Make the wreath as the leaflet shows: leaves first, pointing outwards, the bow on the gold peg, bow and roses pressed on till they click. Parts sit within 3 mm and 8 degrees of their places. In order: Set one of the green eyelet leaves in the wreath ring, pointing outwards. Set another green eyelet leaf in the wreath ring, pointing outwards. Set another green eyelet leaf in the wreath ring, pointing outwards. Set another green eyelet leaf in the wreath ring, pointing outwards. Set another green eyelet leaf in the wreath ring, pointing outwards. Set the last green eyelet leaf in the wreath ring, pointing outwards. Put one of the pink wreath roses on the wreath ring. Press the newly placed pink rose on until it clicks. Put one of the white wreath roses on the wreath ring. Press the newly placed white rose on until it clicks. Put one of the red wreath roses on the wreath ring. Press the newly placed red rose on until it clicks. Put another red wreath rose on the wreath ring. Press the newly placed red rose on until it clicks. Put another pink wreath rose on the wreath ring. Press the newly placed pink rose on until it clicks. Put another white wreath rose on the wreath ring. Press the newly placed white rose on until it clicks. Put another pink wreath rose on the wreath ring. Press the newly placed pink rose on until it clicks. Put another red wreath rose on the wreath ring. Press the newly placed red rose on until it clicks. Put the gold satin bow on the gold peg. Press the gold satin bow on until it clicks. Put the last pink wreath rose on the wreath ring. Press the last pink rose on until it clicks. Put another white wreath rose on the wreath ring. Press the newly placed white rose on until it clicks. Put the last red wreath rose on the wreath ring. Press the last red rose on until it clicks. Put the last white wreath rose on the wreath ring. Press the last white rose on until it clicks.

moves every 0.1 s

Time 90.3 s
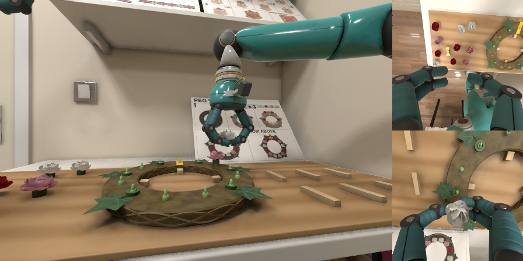C500 R517511338500600500404500472007t500485629i512510630m488510630e586459310 L413451312500600500599500516032t500525630i512476631m488476631e386423249 E491500

R500508499
R501515498i500499500
R501519497
R501518497
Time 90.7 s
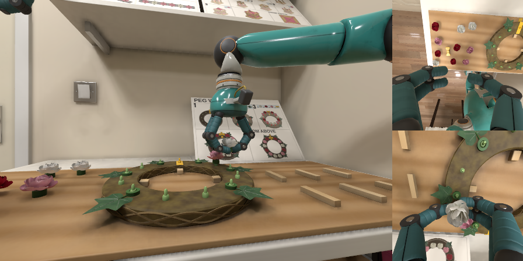C500 R517516338500600500404500473007t500485629i512510631m488510630e587462310 L413451312500600500599500516032t500525630i512476631m488476631e386423249 E491500

R501515498
R501512500
R500509500
R500506500
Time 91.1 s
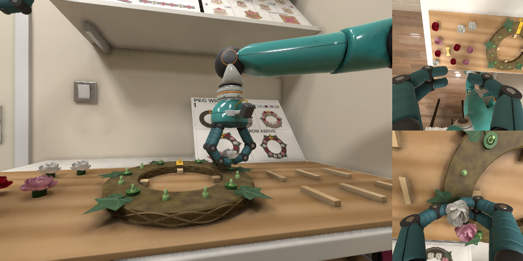C500 R518522337500600500404500472007t500486629i512510631m488510630e587465310 L413451312500600500599500516032t500525630i512476631m488476631e386423249 E491500

R500505500
R500505500m500499500
Rt500501500
hold
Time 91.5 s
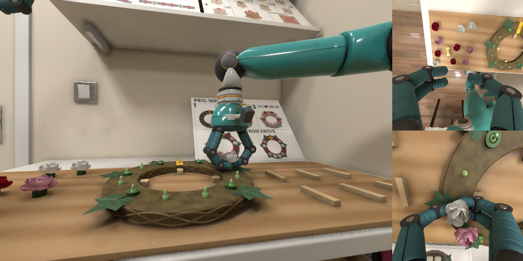C500 R518524337500600500404500472007t500486629i512510631m488509630e587466310 L413451312500600500599500516032t500525630i512476631m488476631e386423249 E491500

hold
hold
Rt500501500
hold
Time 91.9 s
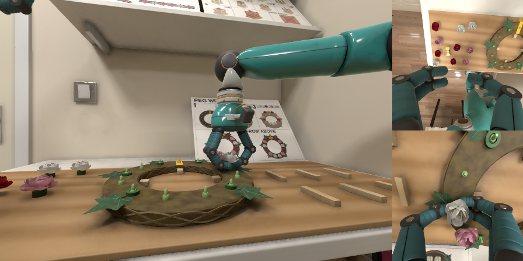C500 R518524337500600500404500472007t500485630i512510631m488509631e587466310 L413451312500600500599500516032t500525630i512476631m488476631e386423249 E491500

hold
hold
Ri500499500m500500499
Rt500501500i500499500m500499500
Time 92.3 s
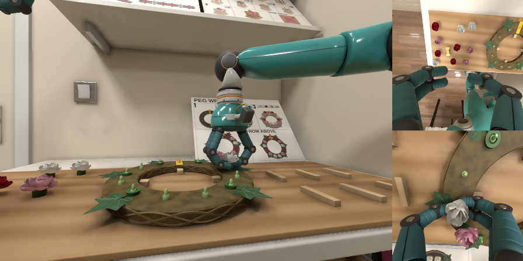C500 R517524337500600500404500472007t500485630i512510631m488509630e587466310 L413451312500600500599500516032t500525630i512476631m488476631e386423249 E491500

Rt500499500i500501500m500501500
Rt500497500i500502500m500502500
Rt500496500i500504500m500504500
Rt500495500i500505500m500505500
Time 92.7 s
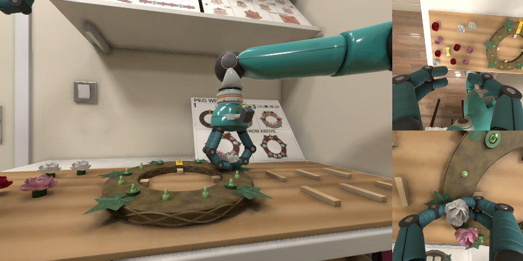C500 R517524337500600500404500472012t500483630i512512631m488511630e587466310 L413451312500600500599500516032t500525630i512476631m488476631e386423249 E491500

Rt500489499i500513499m500513500
Rt500483502i500519500m500520501
Rt500487500
Rt500493500
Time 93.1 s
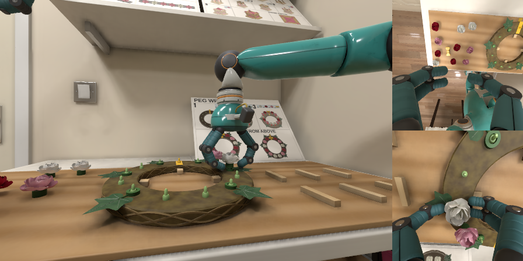C500 R517524337500600500404500472043t500468631i512528631m488528631e587466310 L413451312500600500599500516032t500525630i512476631m488476631e386423249 E491500

Rm500504500
hold
hold
hold
R500494500
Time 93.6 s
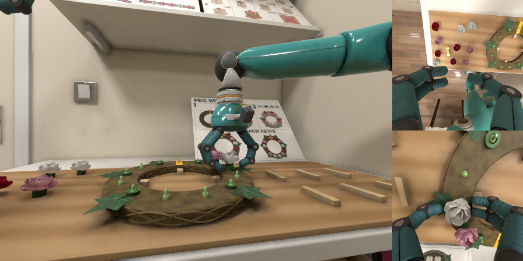C500 R517524337500600500404500472049t500466630i512532631m488532631e587466310 L413451312500600500599500516032t500525630i512476631m488476631e386423249 E491500

R500486500
R500477500e500487498
R498473499e496484499
R491480497
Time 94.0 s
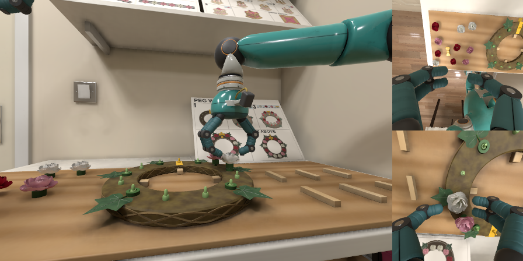C500 R517515337500600500404500472049t500466630i512532631m488532631e587461310 L413451312500600500599500516032t500525630i512476631m488476631e386423249 E491500

R483491494
R481497494
R484500495
R491504497
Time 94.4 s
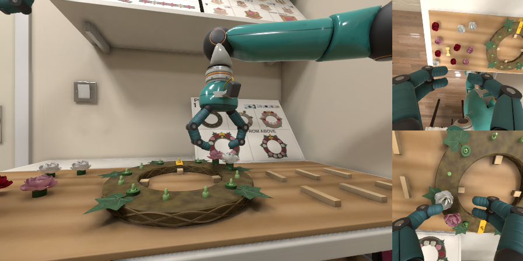C500 R510512335500600500404500472049t500466630i512532631m488532631e581460312 L413451312500600500599500516032t500525630i512476631m488476631e386423249 E491500

R497507499
R501510500
R501511500
R500511500
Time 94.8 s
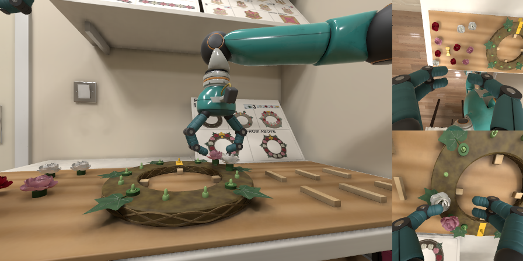C500 R509515335500600500404500473048t500467628i512532631m488532631e581461312 L413451312500600500599500516032t500525630i512476631m488476631e386423249 E491500

R500513500
R500513500t500499504
hold
Rt500499506
